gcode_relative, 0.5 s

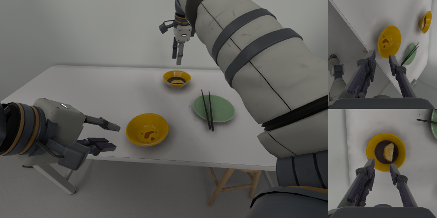R 547 -511 900, 18 -11 -98, -80 56 -21, 34. L 352 -91 896, 16 -61 -78, 20 -75 63, 30. Camera 119 -55 1159, 56 -49 -67, -66 -75 0

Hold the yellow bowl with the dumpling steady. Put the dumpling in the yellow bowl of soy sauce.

M2
